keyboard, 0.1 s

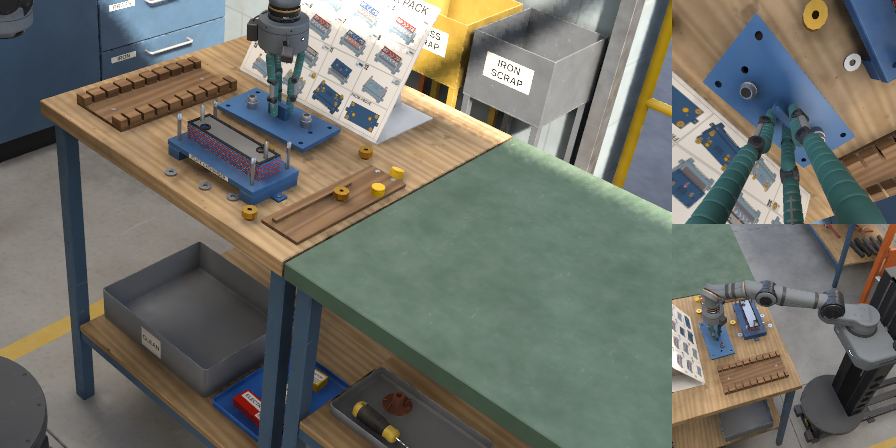R -25 911 1736, 3 100 1, -64 2 -77, 23. Base. Camera 1812, 6 57 82, 100 -10 0

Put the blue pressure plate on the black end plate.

> a2 r15 s11 x23
